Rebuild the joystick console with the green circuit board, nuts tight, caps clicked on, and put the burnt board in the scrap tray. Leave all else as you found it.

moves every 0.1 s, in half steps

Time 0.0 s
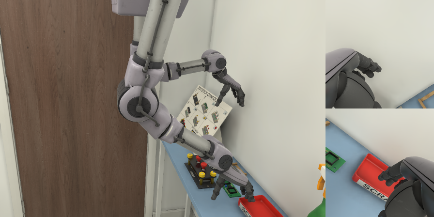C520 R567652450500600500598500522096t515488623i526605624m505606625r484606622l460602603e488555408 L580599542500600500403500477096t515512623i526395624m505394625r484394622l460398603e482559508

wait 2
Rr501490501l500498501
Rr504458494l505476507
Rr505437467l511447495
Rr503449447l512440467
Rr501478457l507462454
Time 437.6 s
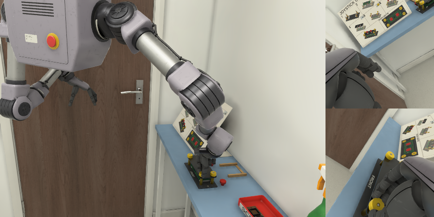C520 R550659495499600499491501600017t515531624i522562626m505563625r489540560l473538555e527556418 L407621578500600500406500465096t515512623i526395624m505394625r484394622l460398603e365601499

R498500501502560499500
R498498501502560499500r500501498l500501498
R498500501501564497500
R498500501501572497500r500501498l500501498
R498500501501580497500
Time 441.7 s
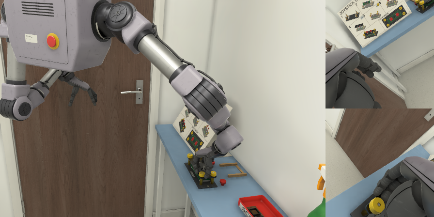C520 R550659495501600500435501576030t515524624i523570625m505570625r489540566l473538559e531559425 L407621577500600500406500465096t515512623i526395624m505394625r484394622l460398603e366601499

R501498502499410503500
R501498502499452503500
hold
R501500497498498501500
R500500500
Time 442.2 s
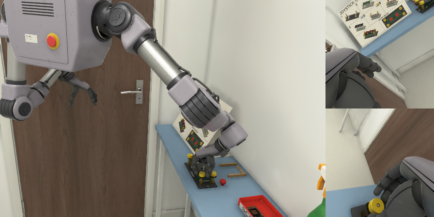C520 R550659495500600500414500552030t515524624i523570625m505570625r489540566l473538559e530568433 L407621578500600500406500465096t515512623i526395624m505394625r484394622l460398603e365601499

hold
Rt500502500i500498500m500497500
Rt500504500i500496500m500495500
R500500500500502500500m500495500
R500500500500504500500t500504500i500496500m500495500
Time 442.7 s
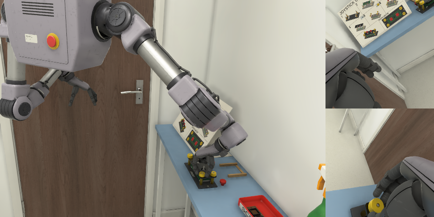C520 R550659495500600500415500553023t515528624i522566625m505565625r489540566l473538559e530568433 L407621578500600500406500465096t515512623i526395624m505394625r484394622l460398603e365601499

Rt500504500i500496500m500495500
R500500500500502500500i500496500m500495500
R500500500500518500500t500499500i500496500m500500499
R499500498499550498500t501503499i500499500m500498499
R499502498499576498500t501512497i500497499m500494498r500500498l500500499
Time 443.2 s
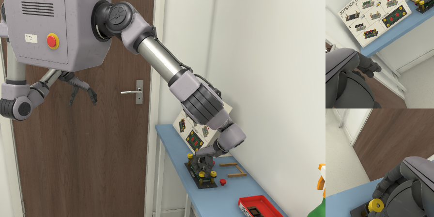C520 R550659495500600499431501573020t515529624i522563625m505564626r489540566l473538559e531564429 L407621578500600500406500465096t515512623i526395624m505394625r484394622l460398603e365601499

R500500500500588500500t502519494i500493497m500490496r500500497l500500497
R500500500500584500500t502520494i499492497m500489495
R499502498502576499500i499491497m500488495r500500497
R499500498502568499500r500500497l500500498
R498500501502564499500l500500498
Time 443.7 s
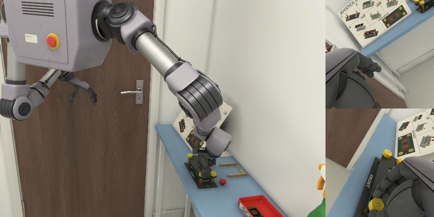C520 R550659495499600499496501600017t515531624i522563625m505563625r489540561l473538556e527556418 L407621578500600500406500465096t515512623i526395624m505394625r484394622l460398603e365601499

R498500501502560499500r500500497l500500498
R498500501501562497500l500501498
R498500501501566497500
R498500501501572497500r500501498l500501498
R498500501499578498500
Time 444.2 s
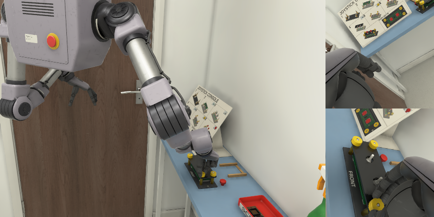C520 R549659496499600499555501583017t514531624i522563625m505563626r488541557l473539553e508568412 L407621578500600500406500465096t515512623i526395624m505394625r484394622l460398603e365601499

R499502503500590500500
R499502503501600497500t503518494r500501499l500501499
R499500503501606497500
R501500502499608498500
R501500502499606498500
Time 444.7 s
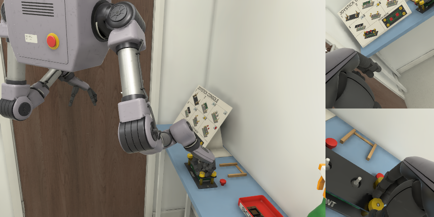C520 R550659496499600501600501503017t515531624i522563625m505562626r488542556l472540551e488586423 L407621578500600500406500465096t515512623i526395624m505394625r484394622l460398603e365601499

R501500502497606499500
R501500502498606501500
R499500503498600501500
R499500503497562499500
R499500503497522499500
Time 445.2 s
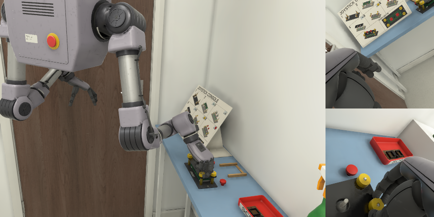C520 R550659496500600501575500433017t515531624i522563625m505563626r488542556l472540551e486597445 L407621578500600500406500465096t515512623i526395624m505394625r484394622l460398603e366601499

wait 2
Rt501514496i499493498m500491497r500501500
Rt500505499i500498499m500497499
R498500501500498500500t500499500i500501500m500501500r500499500
R498500501501488502500r500499500
R498500501501450502500t500499500
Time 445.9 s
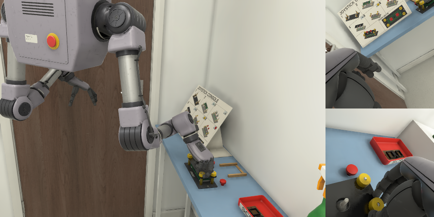C520 R550659496500600500577500436020t515530624i522565625m505565626r488542556l472540551e485597445 L407621578500600500406500465096t515512623i526395624m505394625r484394622l460398603e365601499

R498500501500408500500t500499500i500501500m500500499
R497500499500390500500t500497500i500502500m500502500
R497500499502384499500t500495500i500505500m500506499r500499503l500499502
R500500500503384501500t500496500i500505500r500499505l500499504
R499500498503386501500i500503500r500500506l500499504
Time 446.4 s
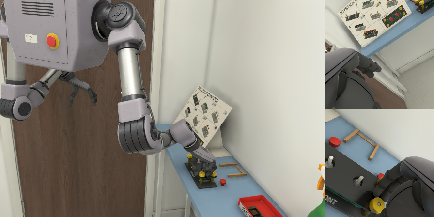C520 R549659496500600499596501528029t515525624i522570625m505570625r488541559l473539553e490584421 L407621578500600500406500465096t515512623i526395624m505394625r484394622l460398603e365601499

R499498498503390501500i500499500m500500501r500499506l500499505
R498498496501396502500i500499500m500499500l500499504
R501498497503410501500m500499500r500499503
R504498498503428501500
R502500499501438502500l500500501
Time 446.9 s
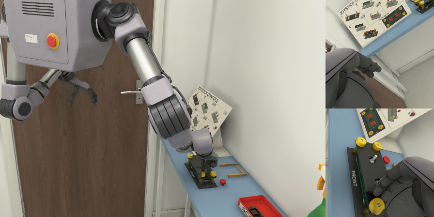C520 R549659496500600500538500592030t515525624i522569625m505569625r489540565l473538559e510567412 L407621577500600500406500465096t515512623i526395624m505394625r484394622l460398603e365601499

R502500499498438501500
R504500498498438501500
R502500499499440503500
R500498500499436503500
R500498500499430503500
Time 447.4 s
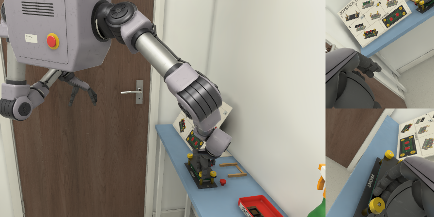C520 R550660495501600499481501598030t515525624i522569625m505569625r489540566l473538559e528556419 L407621578500600500406500465096t515512623i526395624m505394625r484394622l460398603e365601499

R501496502501426502500
R501498502499418503500
R502498499499400503500
R500498500499414503500
R500498500496458502500
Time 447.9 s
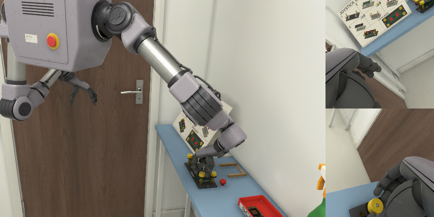C520 R550659496501600501417500556030t515525624i522569625m505569625r489540566l473538559e530566431 L407621578500600500406500465096t515512623i526395624m505394625r484394622l460398603e366601499

hold
hold
R500500500500500500500
hold
hold
R502500499t500503500i500497500m500497500
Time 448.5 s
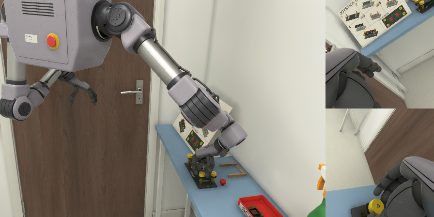C520 R550659495500600500414500552030t515525624i522569625m505569625r489540566l473538559e530567432 L407621578500600500406500465096t515512623i526395624m505394625r484394622l460398603e365601499

R502502499500502500500t500504500i500496500m500495500
Rt500504500i500496500
R500500500498502501500t500504500i500496500m500495500
R500500500498504501500t500504500i500496500m500495500
Rt500499500i500496500m500500499
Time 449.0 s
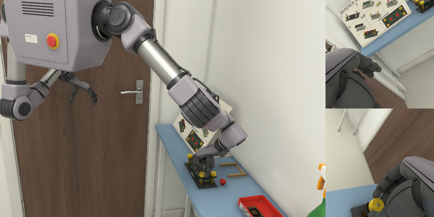C520 R550659495500600499416500554020t515529625i522564625m505564626r489540566l473538559e530568432 L407621578500600500406500465096t515512623i526395624m505394625r484394622l460398603e365601499

R500500500500520500500t500503499i500499500m500498499
R500500500500554500500t501511497i500496499m500495498r500501499l500500498
R499500498502578499500t502516496i500495498m500493498r500500497
R500500500502588499500t502515496i500494498m500492498l500500497
R500502500500582500500t502515495i499492497m500491496r500500497
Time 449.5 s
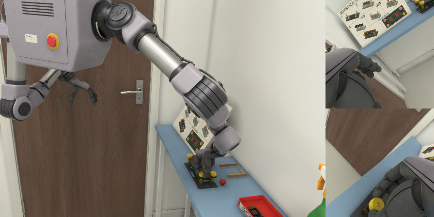C520 R550659495500600499460501592018t515531624i522564625m505564625r489540563l473538557e531558424 L407621578500600500406500465096t515512623i526395624m505394625r484394622l460398603e365601499

R500502500500574500500t502517495i499491497m500490496r500500497l500500498
R500500500502566499500t502517494i499490497m500490496l500500498
R498500501502562499500r500500497l500500498
R498500501501560497500l500500498
R498500501501562497500r500501497l500501498
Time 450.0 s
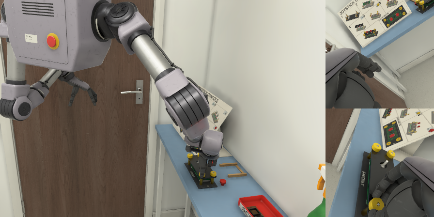C520 R550659495499600499520501598017t515531624i522563625m505563625r489540559l473538554e519561414 L407621578500600500406500465096t515512623i526395624m505394625r484394622l460398603e365601499

R498500501501566497500
R498500501501572497500
R499500503501580497500r500501499l500501498
R499502503500592500500
R501500502500600500500
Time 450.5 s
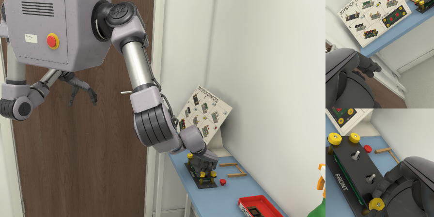C520 R550659496499600500582501558017t515531624i522563625m505563625r488542557l472540551e499575414 L407621577500600500406500465096t515512623i526395624m505394625r484394622l460398603e365601499

R501500502499608498500r500501499l500501499
R501500502498606496500
R501500502499606498500
R501500502499608498500
R501500502497608499500
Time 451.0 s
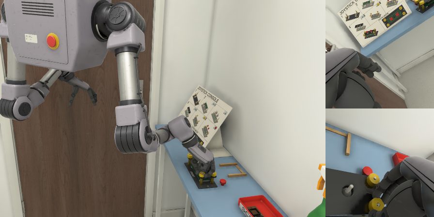C520 R550659496500600501593500463017t515531624i522563625m505563625r488543556l472541550e484593433 L407621578500600500406500465096t515512623i526395624m505394625r484394622l460398603e366601499

R501500502498596501500
R501500502498556501500
R498500501497520499500
hold
R498500501498500501500
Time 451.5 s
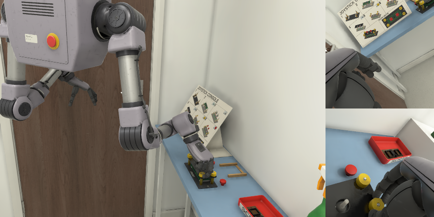C520 R550659496501600500574500432017t515531624i522563625m505563625r488543556l472541550e486598446 L407621578500600500406500465096t515512623i526395624m505394625r484394622l460398603e365601499

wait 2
Rt501512497i500494498m500493498
R500500500500498500500t500504499i500498499m500498499
Rt500499500i500501500m500501500
R500500500500490500500
R500500500501450502500t500499500m500501500
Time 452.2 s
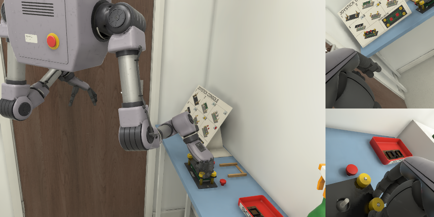C520 R550659496500600500576500435020t515529624i522565625m505565625r488543556l472541550e485597445 L407621578500600500406500465096t515512623i526395624m505394625r484394622l460398603e365601499

R498500501501408502500t500499500i500501500
R496500497500388500500t500497500i500503500m500503500
R497500499502382499500t500496500i500504500m500504500
R499500498503382501500t500497500r500500501l500500501
R499498498503384501500r500499504l500498503
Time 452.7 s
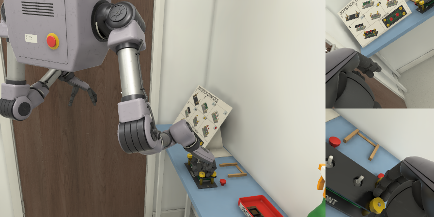C520 R550660496500600499596500528028t515526624i522568625m505568625r488543556l472541551e490584421 L407621578500600500406500465096t515512623i526395624m505394625r484394622l460398603e365601499

R499498498503390501500r500498505l500499504
R499500498503396501500m500502500l500499503
R502498499503412501500r500499503l500499503
R502498499503426501500r500499504l500499504
R502498499501436502500t500499500l500499504
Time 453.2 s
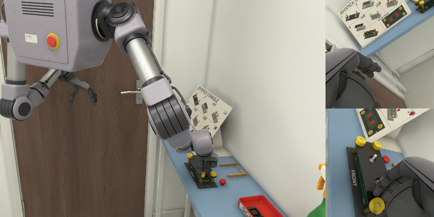C520 R549660496500600500538500592029t515525624i522569625m505570625r489540562l473538556e510567412 L407621578500600500406500465096t515512623i526395624m505394625r484394622l460398603e365601499

R502500499499440503500r500500503
R502500499498440501500r500500502
R502498499500442500500l500500501
R501500497499438503500
R502498499499432503500
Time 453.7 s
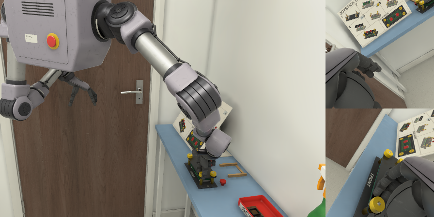C520 R550660495501600500483500599030t515524624i522569625m505570625r489540566l473538559e528556419 L407621578500600500406500465096t515512623i526395624m505394625r484394622l460398603e365601499

R499498503499428503500
R499498503499420503500
R501498502499404503500
R501498502499406503500
R501498502499448503500
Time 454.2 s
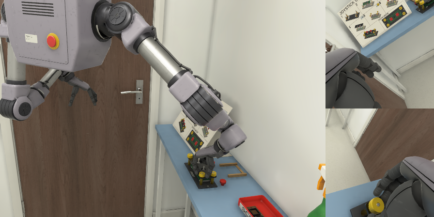C520 R550659495501600500418500558030t515524624i522569625m505570625r489540566l473538559e530566431 L407621578500600500406500465096t515512623i526395624m505394625r484394622l460398603e366601499

R499500498498484501500
hold
hold
hold
Ri500499500m500499500
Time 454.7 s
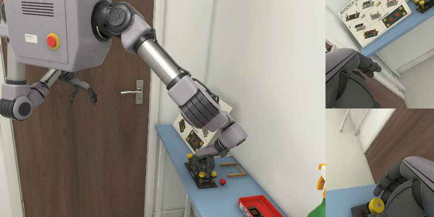C520 R550659495500600500414500552030t515524624i522569625m505570625r489540566l473538559e530568433 L407621578500600500406500465096t515512623i526395624m505394625r484394622l460398603e365601499

Rt500503500i500496500m500496500
R501500502500502500500i500495500m500495500
R501498502500504500500t500503500i500495500m500495500
Rt500503500i500495500m500495500
R500500500500502500500i500495500m500495500
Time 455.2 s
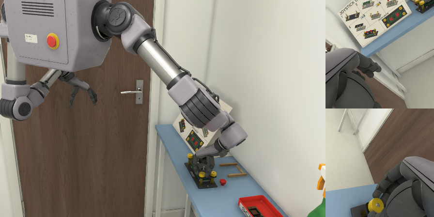C520 R550659495500600500415500553020t515528624i522563626m505564626r489540566l473538559e530568433 L407621578500600500406500465096t515512623i526395624m505394625r484394622l460398603e365601499

R500500500500504500500t500503501i500500499m500500499
R499500498500530500500t500502500i500498499m500499499
R501500497500564500500t501510497i500494498m500495498r500500498l500500498
R499502498500582500500t502516494i499490497m500491497r500500497
R500502500500588500500t503518494i499489497m500490496l500500497
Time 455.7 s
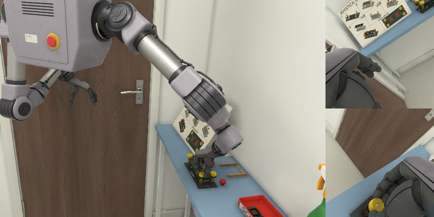C520 R550659495500600499449501586017t515530623i522562625m505562625r489540563l473538558e531560426 L407621578500600500406500465096t515512623i526395624m505394625r484394622l460398603e365601499

R499500498502582499500i499489497m500490496r500500497
R499500498502574499500r500500497l500500498
R499500498502566499500t502517495l500500498
R497500499502562499500r500500497l500500498
R498500501500560500500
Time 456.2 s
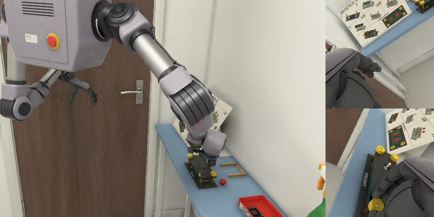C520 R550659496499600500512500599017t515530624i522562625m505562625r489540559l473538554e522559415 L407621578500600500406500465096t515512623i526395624m505394625r484394622l460398603e365601499

R498500501500564500500r500501497l500501498
R498500501501568497500
R498502501501574497500
R498502501499582498500r500501499l500501498
R498500501499596498500
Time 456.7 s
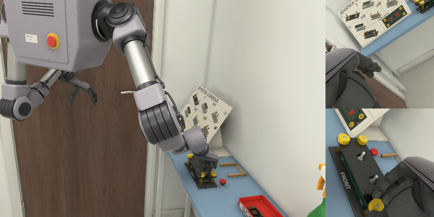C520 R550659496499600500573501568017t514530624i522562625m505562625r488541556l472539552e502572413 L407621578500600500406500465096t515512623i526395624m505394625r484394622l460398603e365601499

R498500501501606497500
R498502501501606497500t503517494m500490496r500501499l500501499
R499500503499606498500
R499500503498606501500
R499502503498608501500
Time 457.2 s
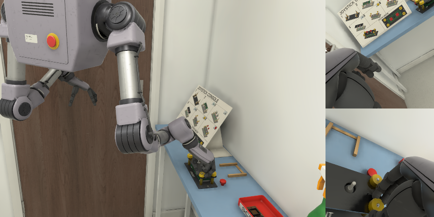C520 R550659496500600501597500476017t515530624i522562625m505562625r488543555l472541550e485591430 L407621578500600500406500465096t515512623i526395624m505394625r484394622l460398603e366601499

R499500503497606499500
R499500503497588499500
R499500503498544501500
hold
hold
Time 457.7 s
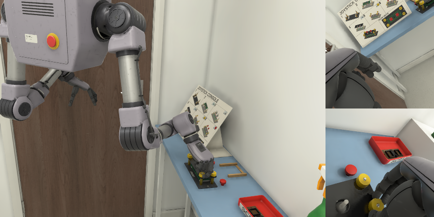C520 R550659496500600500574500433017t515530623i522562625m505562625r488543555l472541550e486598446 L407621577500600500406500465096t515512623i526395624m505394625r484394622l460398603e365601499

hold
Rt502510497i500494498m500494498
R499500503500498500500t500501500i500499500m500499500
Rt500499500i500501500m500501500
R496500502500490500500
R496500502501450502500t500499500i500501500m500501500
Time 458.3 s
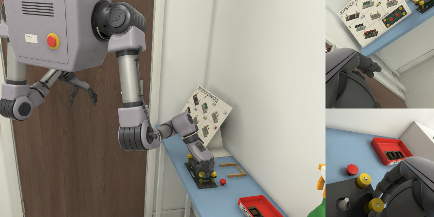C520 R550659496500600500580500440021t515529624i522565626m505565626r488543555l472541550e485598445 L407621578500600500406500465096t515512623i526395624m505394625r484394622l460398603e365601499

R498502501501408502500
R499502498500390500500t500496500i500503499m500503499
R497500499502386499500t500496500i501506499m500505499r500498505l500498504
R497500499503382501500r500497506l501497505
R499498498503386501500i500503500r500497507l501498506
